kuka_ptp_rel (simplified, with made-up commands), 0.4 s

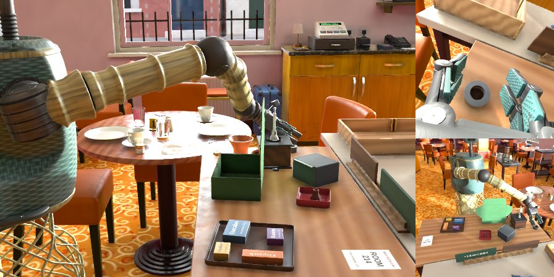R joints 104 0 47 70 -125 -59 -70, 1032 67 869, 80 -24 -55, -29 -96 0, 66. Torso joints 581. Base. Camera 18 -1481 1408, 37 88 -29, 92 -39 -2

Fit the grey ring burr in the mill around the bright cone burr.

PTP_REL {A1 -1.84, A2 -0.31, A3 -0.36, A4 -0.86, A5 -1.53, A6 0.23, A7 1.12}
